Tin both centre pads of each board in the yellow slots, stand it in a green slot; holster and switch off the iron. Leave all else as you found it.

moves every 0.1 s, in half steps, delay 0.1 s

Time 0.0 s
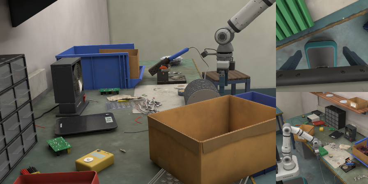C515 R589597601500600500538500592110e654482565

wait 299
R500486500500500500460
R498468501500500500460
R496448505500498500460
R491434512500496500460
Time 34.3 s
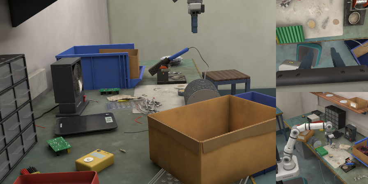C515 R564537637500600500508500600045e637489581

hold
hold
hold
hold
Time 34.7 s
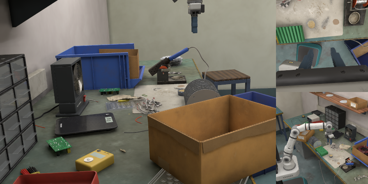C515 R564537637500600500508500600045e637489581

hold
hold
hold
hold
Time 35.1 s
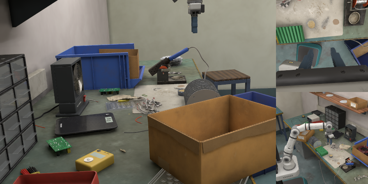C515 R564537637500600500508500600045e637489581

hold
hold
hold
hold
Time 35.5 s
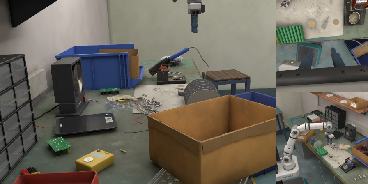C515 R564537637500600500508500600045e637489581

hold
hold
hold
hold
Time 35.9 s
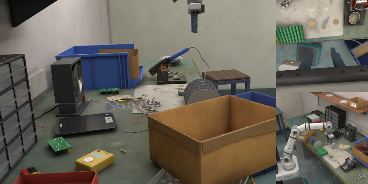C515 R564537637500600500508500600045e637489581

hold
hold
hold
R501504514504498502497
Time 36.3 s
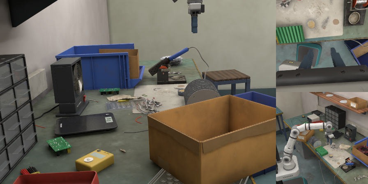C515 R564537637500600500508500600045e637489581

R500510533508494504500
R499518554511492507500
R498526572515490509500
R499532587520488510500
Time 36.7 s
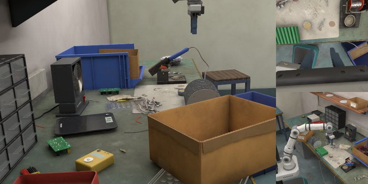C515 R564540646496600506504494600042e637490584

R499532597523486513500
R497534601524484514500
R497534604524484514500
R495534602524484512500
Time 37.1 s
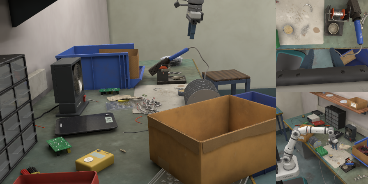C515 R564547666486597521494478598042e637492589

R497534601525484513500
R497534601524484514500
R499532600523486513500
R497530591521488511500
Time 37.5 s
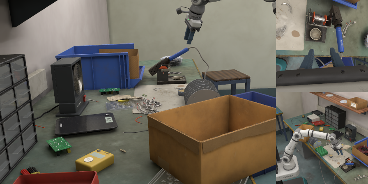C515 R563554688474590534486462591042e636496597

R497524575519488511500
R499516554515492509500
R498512537509494505500
R498504517
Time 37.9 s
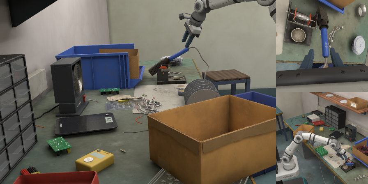C515 R563559702466584541483451585042e636498602

R499500506
hold
hold
hold
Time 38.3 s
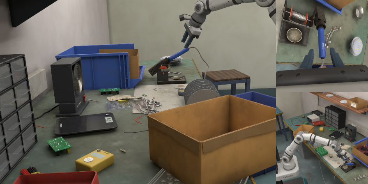C515 R562560704465583543482449584042e636499604

hold
hold
hold
hold
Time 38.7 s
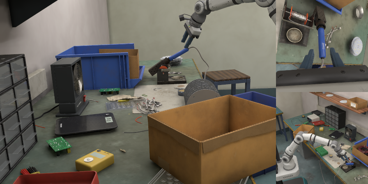C515 R562560704465583543482449584042e636499604

hold
hold
hold
hold
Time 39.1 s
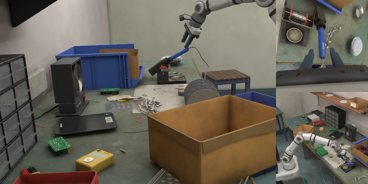C515 R562560704465583543482449584042e636499604

hold
hold
hold
hold
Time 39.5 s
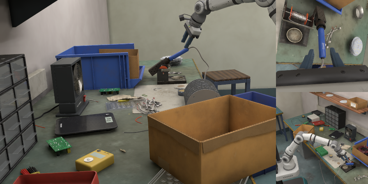C515 R562560704465583543482449584042e636499604

hold
R495510504
R490522510502502499500
R485534517
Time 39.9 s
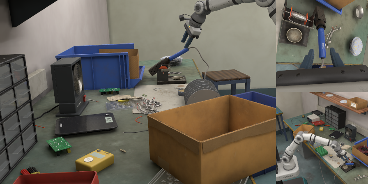C515 R562560704464583543482449584042e635499604

R482540519499502498500
R482544522499502498500
R482542522
R486534518
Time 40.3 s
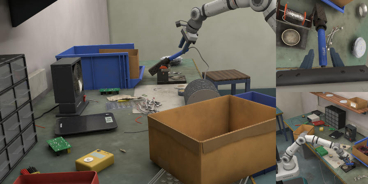C515 R558569708466584543483450585042e631504609

R491528515
R493520511
R493514508
hold
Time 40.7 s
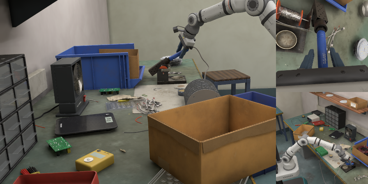C515 R556575712466584543483450585042e628508612

R498502501
R500500500500500500460
R500500500500500500460
R500500500500500500460
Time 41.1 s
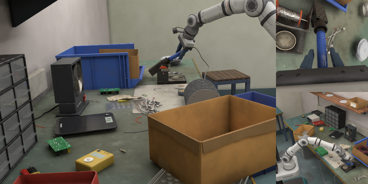C515 R555576712466584543483450585038e628509613

R502500499500500500467
hold
hold
hold
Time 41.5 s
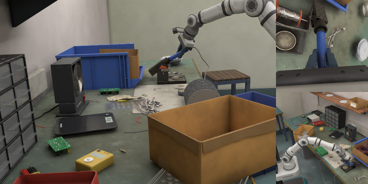C515 R555576712466584543483449585023e628509613

hold
hold
hold
hold
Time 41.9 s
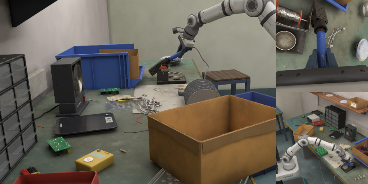C515 R555576712466584543483449585023e628509613

R512494499
R526486498
R539476495
R546470495
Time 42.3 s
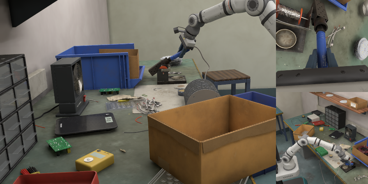C515 R558575712466584543483450585023e630507612

R559466492
R574460491
R577456491
R572460492
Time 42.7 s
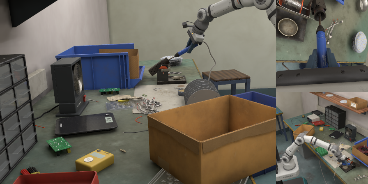C515 R570568710466584543483449585023e637501607

R554470494
R535478496
R519490498
hold
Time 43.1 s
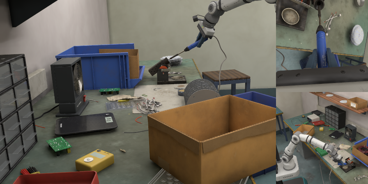C515 R582562709466584543483449585023e644496603

hold
hold
hold
hold
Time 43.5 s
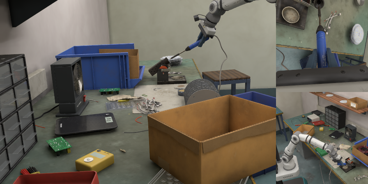C515 R583561709466584543483450585023e645495603

hold
hold
hold
hold
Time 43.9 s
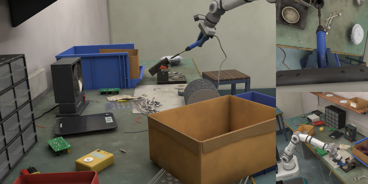C515 R583561709466584543483450585023e645495603

hold
hold
R499500486
R496504468
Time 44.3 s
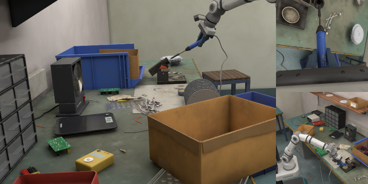C515 R583561709466584543483450585023e645495603

R494506446
R493506435
R493508432
R492510438
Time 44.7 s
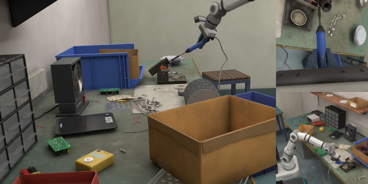C515 R582563699466584543483449584023e646491595

R490514457
R489516476
R493518491
R498514494
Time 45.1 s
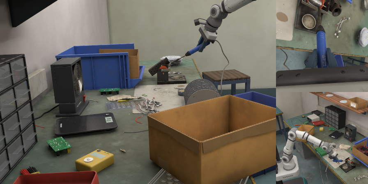C515 R580566689466584543483449585023e647489590

R500510497
R502506496
R502502496
R501498494
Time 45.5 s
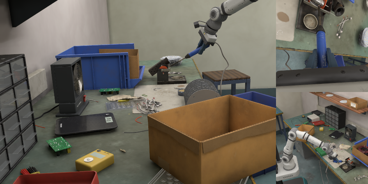C515 R579568688466584543483449585023e647489590

R499500496
R501500494
hold
R501498494
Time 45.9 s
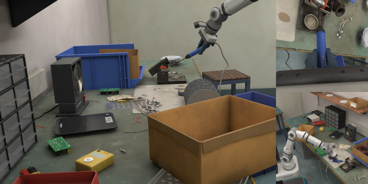C515 R579568687466584543483449585023e647489589

R499500496
R499500496
R499500496
R501498494
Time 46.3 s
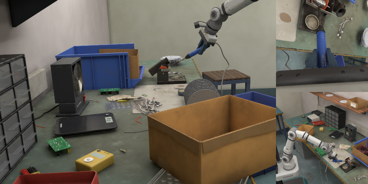C515 R579568686466584543483449585023e648488588

R501498494
hold
R499500496
hold
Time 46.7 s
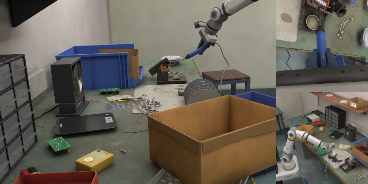C515 R579568686466584543483449585023e648488588

R501498494
R501500494
R501500494
R499500496
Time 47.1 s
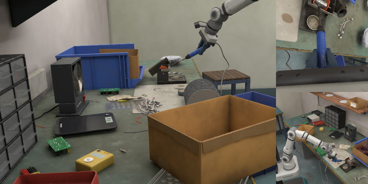C515 R579568685466584543483449585023e648488587

hold
hold
hold
hold
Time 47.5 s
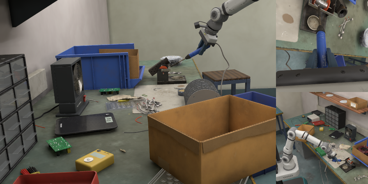C515 R579568684466584543483449585023e648488587

hold
hold
R500488497
R502478493
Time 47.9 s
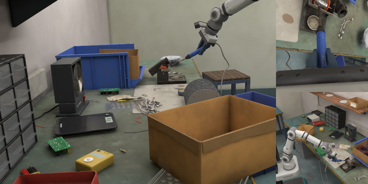C515 R579568684466584543483449585023e648488587

R512468483
R525464473
R537460463496494498500
R544460456491488495500
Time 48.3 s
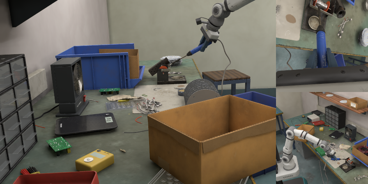C515 R581563681466584543483449585023e651486582

R549466455487482493500
R549474455484478492500
R547478456483476491500
R546478455483476491500
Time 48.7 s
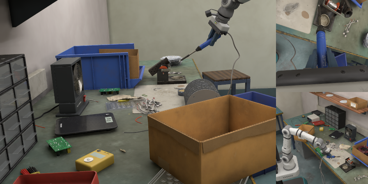C515 R593555670465589529468459586023e659483574

R545478453483476491500
R542482453483476491500
R536484452484476492500
R535486450484476492500
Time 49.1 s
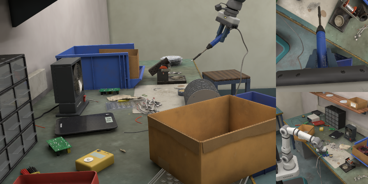C515 R601551661467593514453471583023e662482571

R531488446483476491500
R524494443483478491500
R515500441483478491500
R507504434484478492500
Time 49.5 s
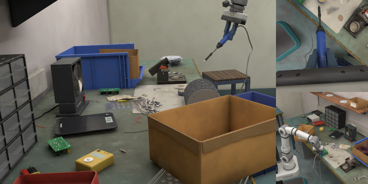C515 R608549648473596496436485575023e664481568

R494510426485480494500
R483516419488482494500
R477522414491486495500
R474524411492490496500
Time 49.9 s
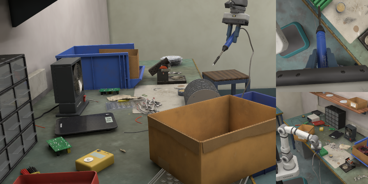C515 R606551634478596484426495567023e665481564

R472526408493494498500
R472528408496496498500
R474526414497496500500
R478522426
